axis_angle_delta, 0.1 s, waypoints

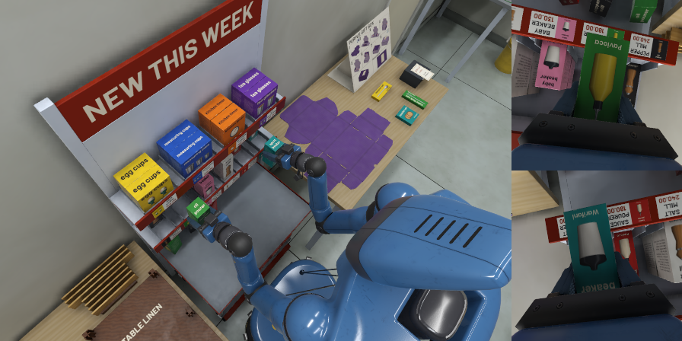R 563 -242 1045, 90 1 -44, -1 100 0, 60. L 563 163 1075, 90 0 -44, 0 100 0, 60. Base. Camera 191 387 2160, 28 -40 -87, -74 -67 7

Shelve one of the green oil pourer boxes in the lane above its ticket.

right position: 0.1 -2.2 2.6; rotation: 0.15 -0.58 0.80 0.3; gripper: 5.8
left position: 0.0 0.0 0.0; rotation: -0.13 -0.31 0.94 0.6; gripper: 5.7
base: 0.0 0.0 0.0
